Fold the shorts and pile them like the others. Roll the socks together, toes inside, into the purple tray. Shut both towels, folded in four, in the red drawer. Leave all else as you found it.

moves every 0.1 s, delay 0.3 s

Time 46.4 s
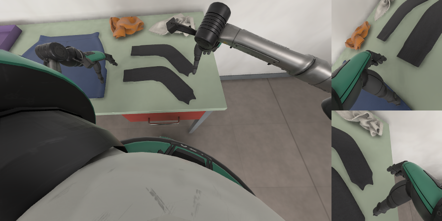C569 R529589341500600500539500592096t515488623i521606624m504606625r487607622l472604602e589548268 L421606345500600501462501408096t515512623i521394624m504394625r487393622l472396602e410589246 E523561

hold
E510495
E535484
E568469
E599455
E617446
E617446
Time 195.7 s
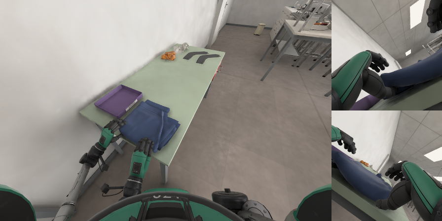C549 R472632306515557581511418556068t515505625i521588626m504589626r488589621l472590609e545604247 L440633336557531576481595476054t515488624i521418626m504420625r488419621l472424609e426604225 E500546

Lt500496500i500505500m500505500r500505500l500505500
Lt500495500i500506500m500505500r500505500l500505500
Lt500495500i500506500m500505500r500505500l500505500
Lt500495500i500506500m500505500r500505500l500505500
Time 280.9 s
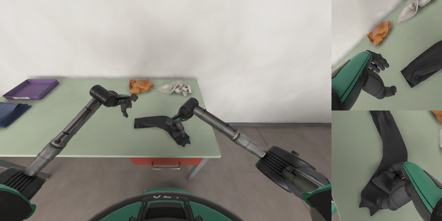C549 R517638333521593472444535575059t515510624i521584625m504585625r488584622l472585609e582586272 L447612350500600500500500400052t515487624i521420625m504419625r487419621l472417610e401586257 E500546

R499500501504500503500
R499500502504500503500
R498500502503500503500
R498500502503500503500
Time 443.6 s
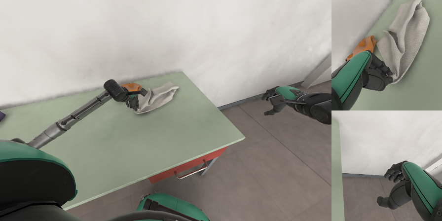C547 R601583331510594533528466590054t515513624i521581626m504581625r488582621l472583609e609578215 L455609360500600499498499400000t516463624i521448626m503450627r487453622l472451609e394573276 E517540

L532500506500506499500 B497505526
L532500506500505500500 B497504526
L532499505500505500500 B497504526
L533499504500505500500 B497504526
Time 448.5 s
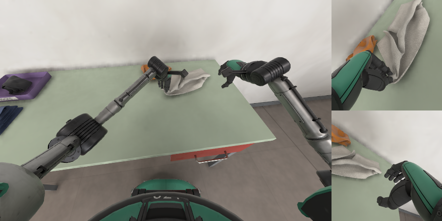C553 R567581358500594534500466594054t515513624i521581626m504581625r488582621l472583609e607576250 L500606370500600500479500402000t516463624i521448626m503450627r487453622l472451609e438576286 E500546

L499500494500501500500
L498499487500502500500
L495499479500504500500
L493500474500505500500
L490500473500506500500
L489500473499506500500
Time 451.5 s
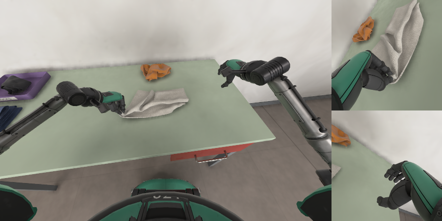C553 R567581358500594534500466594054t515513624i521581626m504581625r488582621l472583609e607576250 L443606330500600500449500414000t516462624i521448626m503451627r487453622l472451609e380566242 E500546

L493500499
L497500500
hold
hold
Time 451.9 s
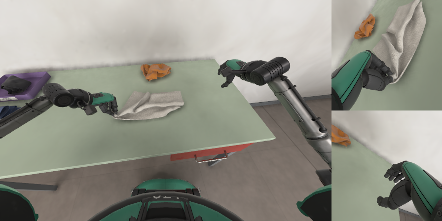C553 R567581358500594534500466594054t515513624i521581626m504581625r488582621l472583609e607576250 L436606329500600500447500415000t516462624i521448626m503451627r487453622l472451609e376558238 E500546

hold
L500508497
L499516494
L499520493
L499518494
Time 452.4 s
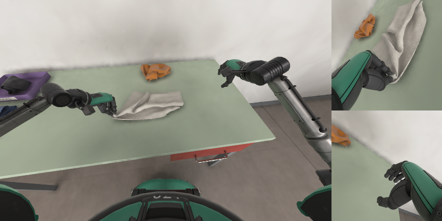C553 R566581358500594534500466594054t515513624i521581626m504581625r488582621l472583609e607576250 L435606329500600500447500415000t516462624i521448626m503451627r487453622l472451609e376558238 E500546

L500512496
hold
hold
hold
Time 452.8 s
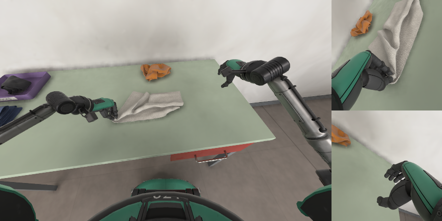C553 R566581358500594534500466594054t515513624i521581626m504581625r488582621l472583609e607576250 L435613327500600500447500415000t516462624i521448626m503450627r487453622l472451609e376558236 E500546

hold
Lt505459476
Lt502472486i499514493m501504495r499492501l498493501
Lt499502498i500490500m501487500r498479502l497481502
Lt498524501i499479500m500473500r500471501l500470500
Lt498528501i499474500m501476500r501476499
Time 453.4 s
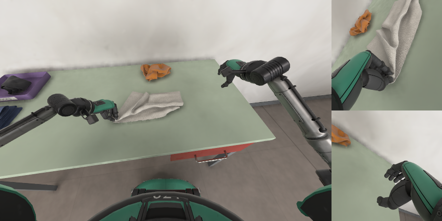C553 R566581358500594534500466594054t515513624i521581626m504581625r488582621l472583609e607576251 L435614326500600500447500415000t516462624i521448626m503451627r487453622l472451609e376558235 E500546

L500500500i499475498m501484498r502487498
Lt500508499i500487498m501492499r501495499l501495499
Lt500501500i500498500m500496500
Lt500499500i500503501
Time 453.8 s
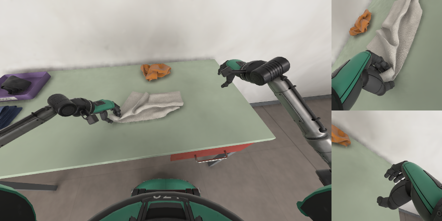C553 R566581358500594534500466594054t515513624i521581626m504581625r488582621l472583609e607576250 L435615326500600500447500415037t515480625i521428626m503427626r487424623l471423610e376558235 E500546

Ll500499500
hold
hold
hold
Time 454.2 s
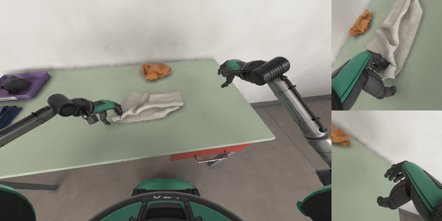C553 R566581358500594534500466594054t515513624i521581626m504581625r488582621l472583609e607576250 L435615326500600500447500415054t515488624i521418625m504419625r487420622l472418609e376558235 E500546

L500499500
hold
hold
hold
L500499500
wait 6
R493500502498499500500t500501500i500499500m500499500r500499500l501499500 L500495500
R485501504497499500500 L500489500
R475502506495498500500 L500483500
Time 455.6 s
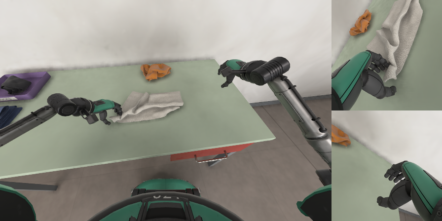C553 R566581358500594534500466594054t515513624i521581626m504581625r488582621l472583609e607576250 L435614326500600500447500415053t515487624i521419625m504419625r487420622l472417609e376558235 E500546

R468504507493497500500 L500480500
R464505508492497499500 L500479500500499500500
R463506509492497499500 L500479503500498500500
R462508509493496500500 L503478511500495500500
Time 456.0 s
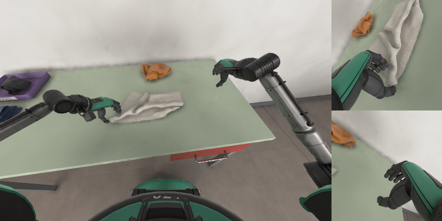C553 R559582360499596529498471596052t515513624i521581626m504581626r488581621l473583609e604577256 L435609326500600500447500415053t515487624i521419625m504419625r487420622l472417609e375556236 E500546

R461510509493496500500 L506478521499492500500
R462513510494496499500 L510479532499490500500
R464513510494496499500 L512482538500489500500
R468514508495496500500 L514488539501490500500
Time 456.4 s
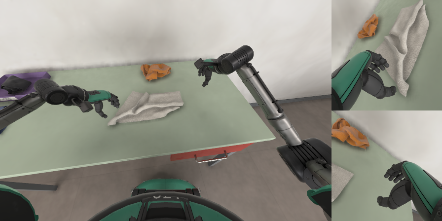C553 R545585363499598519493481598052t515513624i521581626m504581626r488581621l473583609e594578268 L435602328500600500450500413053t515487624i521419625m504419625r487420622l472417609e375555237 E500546

R472513507496497500500 L514494537501490500500
R476514506496498500500 L515500534500491501500
R478513505497500500500 L515504533500491501500
R480514505497500500500 L516508533501491500500
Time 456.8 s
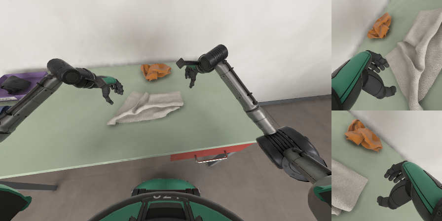C553 R529591366499600509487491599052t515513624i521581626m504581626r488581621l473583609e582578276 L440594344500600500465500406053t515487624i521419625m504419625r487420622l472417609e384567252 E500546

R482514505497500500500 L516510533501491500500
R486513504498500499500 L515513531501492501500
R490512502498500499500 L514515527501493501500
R493509501498500500500 L512514520501495500500
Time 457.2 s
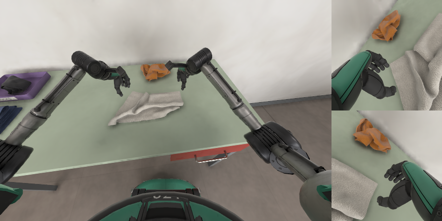C553 R520597369499600503486497599052t515513624i521581626m504581626r488581621l473583609e575578280 L447596358500600499478499403053t515487624i521419625m504419625r487420622l472417609e395572265 E500546

R496506501 L508511514501496500500
L504507508
R499500500
hold
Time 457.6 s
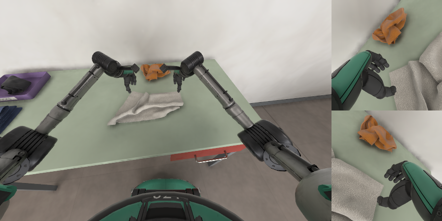C553 R516602370500600500486500599052t515513624i521581626m504581626r488581621l473583609e570578281 L452601368500600499486499401053t515487624i521419625m504419625r487420622l472417609e406574274 E500546

hold
hold
hold
R501505501t500503500i500498500m500499500r500497500l500498500 L499504499500502500500t500499500i500501500m500501500r500502500l500503500
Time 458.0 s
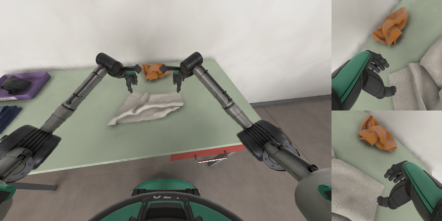C553 R515603370500600500486500599052t515513624i521581626m504581626r488581621l473583609e570579281 L453602370500600500488500401053t515487624i521419625m504419625r487420622l472417609e408574275 E500546

R502512501t501513498i500493499m500496499 L497510499500504500500t501490499i500505499m500503499
R502520502t500503500i500498500m500498500 L496518498500506500500t500498500i500502500m500502500l500501500
R503524503t500513498i500493499m500495499 L496522498500507500500t501491499i500505500m500503500l501500500
R502525502t499495501i500502500m499500500 L498524499500507500500t500503500i500500501m500501500
R501523500m500501500 L499523499500505500500
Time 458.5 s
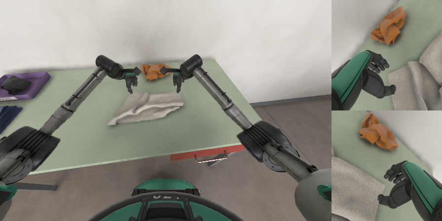C553 R515605370500600500486500599045t515518624i521578625m504579625r488579621l473581609e570579281 L453604370500600500485500401048t515484624i521421625m504420625r488421622l472420609e407575274 E500546

R500519499 L500518499
R500513500 L500512499
R500506500 L500507500
hold
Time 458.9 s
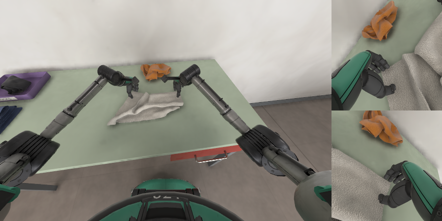C553 R516616371500600500486500599044t515518624i521577625m504578625r488578621l473581609e569582279 L451615369499600500476499403045t515483624i521423626m504423625r488421622l473419609e406577272 E500546

Rt501499500 L500504500m500499501
Lt500500501i501499500
Rt501503500i500498501m500498501r500497500l500498500 Lt500497501i501503500m500502501r500503500l499502500
Rt501505500i500495500m500496500r500495500l500496500 Lt500495500i500506499m500505500r500506500l499504500
Rm500495500r500495500l500496500 L500504499t500494500i500506500l500504500
Rt500504500i500494500m500495500r500495500l500496500 Lt500494500i500505500m500505500r500506500l500504500
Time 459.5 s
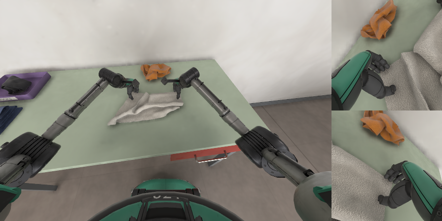C553 R516618371500600501486500599046t515517624i521578625m504578625r488578621l473581609e569582278 L452617370500600501476501403046t515485624i521424626m504423625r488421622l473419609e407578271 E500546

Rt500504500m500496500r500495500l500496500 Li500504500m500504500r500506500l500504500
Rt500504500i500495500m500495500r500495500l500496500 Lt501495500i500505500m500504500r500506500l500504500
Rt500504500i500494500m500495500r500495500l500496500 Lt501494500i500505500m500504500r500506500l500505500
Rt500505500m500496500r500495500l500495500 Lt501494500i500505500m500504501r500506500l500505500
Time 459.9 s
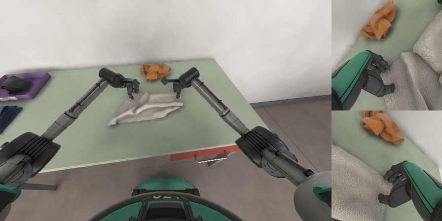C553 R516618371500600501486499599038t515520624i521573625m504573625r488573621l473576609e569582278 L452617370500600501476500403036t514480625i521429625m504428625r488428622l472424609e407578272 E500546

Rt500505500i500495500m500496500r500495500l500495500 Lt500494500i500505500m500504501r500506500l500505500
Rt500505500i500494500m500496500r500495500l500495500 Lt500493499i500505500m500505500r500506500l500505500
Rt500506500i500494500m500496501r500495500l500495500 Lt500493500i500505500m500505500r500506499l500506500
Rt500506500i500494500m500496501r500495500l500495500 Lt500494500i500506500m500505500r500506499l500506500
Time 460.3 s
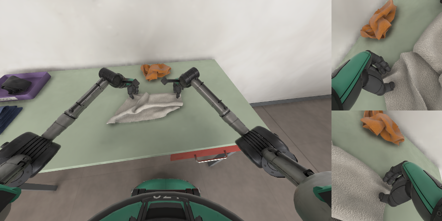C553 R516618371500600501486499599028t515524625i521567626m504567625r488566621l473571609e569582278 L452617370500600500476500403026t515476625i521434625m504433625r488436622l472430609e407578272 E500546

Rt500506500i500494500m500495500r500495500l500495500 Lt500495500i500506500m500505500r500506500l500506500
Rt500506500i500494500m500494500r500495500l500495500 Lt500494500i500506500m500505500l500506500
Rt500506500i500494500m500495500r500495500l500495500 Lt501493499i500506499m500505500r500505500l500506500
Rt500507499i500493499m500495500r500495500l500495500 Lt501493499i500507499m500505500r500506500l501506500
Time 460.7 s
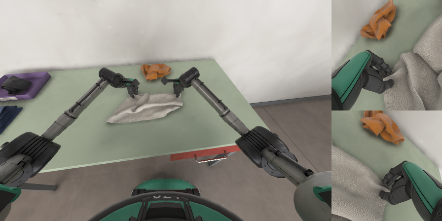C553 R516618371500600501486499599018t515528625i521561626m504563625r488560621l473565609e569582278 L452617370500600500476500403015t515469625i521440626m504439625r488443622l472436609e407578272 E500546

Rt500508499i500492499m500494500r500495500l500494500 Lt501492499i500507499m500505500l501506500
Rt500504499i500492498m500494499r500495500l500494500 Lt500497499m500505500l500506500
Rm500493499r500495500l500494500 Li500501499m500506500
Ri499497499m500493499l500495500 Lt500495499i500502499m500504499
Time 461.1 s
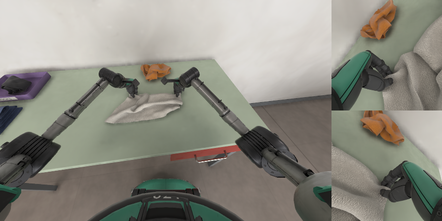C553 R516618371500600501486499599007t515533625i521555626m504556626r488553622l472557609e569582278 L452617370500600500476500403004t515465625i521446626m504445625r487450622l472445610e407578272 E500546

Rt501513497i499494498m500497498 Lt502478493i499511496m500504497
Rt503530489i498485494m500494496 Lt505462483i498519492m501507495
Rt506544478i497477489m501490494 Lt507452472i497525486m501511493
Rt507548473i495475487m501487493
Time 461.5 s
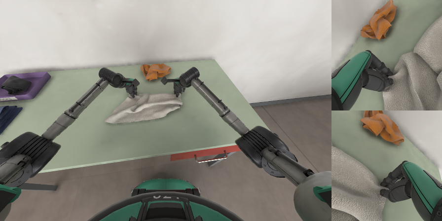C553 R516618372500600501486499599004t515532626i522551626m504552626r488548622l472551610e569582278 L452617370500600501476500403002t514467625i521449626m504450626r487453622l472451610e407578272 E500546

hold
Lt507455473i497526486
hold
hold
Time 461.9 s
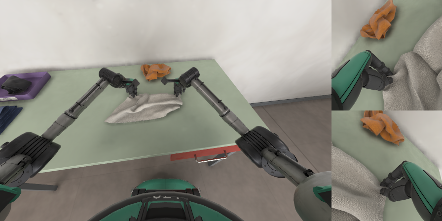C553 R516618371500600501486499599001t515535625i522550625m506552626r488547622l472549610e569582278 L452617370500600500476500403000t515463625i521449626m505450625r487453622l472451610e407578272 E500546

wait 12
R501498500 L499498500
R501491499e505496503 L499491499
R502481499 L498482497
R504474497 L498474494500498500500
R505470496 L498470492500496500500
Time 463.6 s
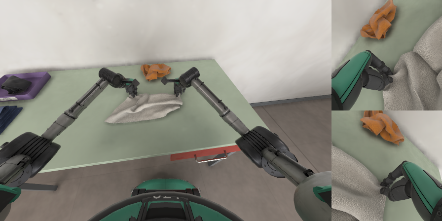C553 R516617371500600500486500599001t516535625i522550626m508552626r488547622l472549610e569582278 L451616370500600500476500403000t515462625i522449626m506449625r487453622l472451610e406578271 E500546

R506470495 L497469490500494500500
R506470495i496474486 L497470489500493500500e492492500
R506470494 L497471488500492500500e492491500
R507471493 L497471487500492500500
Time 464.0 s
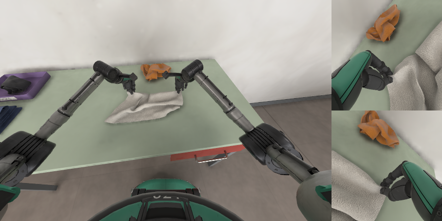C553 R518608370500600500486500599001t516535625i522550626m508552626r488547622l472549610e572580279 L451607367500600500478500402000t515462625i522449626m506449625r487453622l472451610e404576271 E500546

R508471492 L497472485499492500500
R509472491 L497473483499493500500
R510472490 L497473482499493500500
R510475491 L497476482499493500500
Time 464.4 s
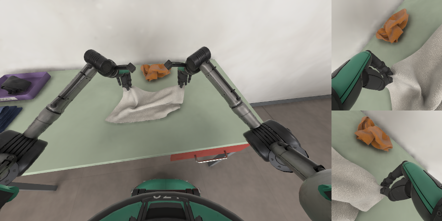C553 R520597368500600501486499599001t515536625i521551626m508552626r488547622l472549610e574577281 L450596363500600501488501401000t515462625i522449626m506449625r487453622l472451610e401573270 E500546

R508478492 L497479483500494500500
R507484493 L497484486500496500500
R505488494 L498489490499497500500
R503494497 L499494495499498500500
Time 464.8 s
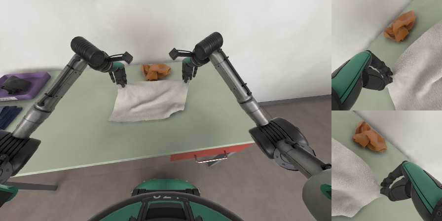C553 R524585364500600501486499599001t515536625i521551626m508552626r488547622l472549610e577575282 L448585356500600500499500400000t515462625i522449626m506449625r487453622l472451610e398571270 E500546

hold
hold
hold
hold
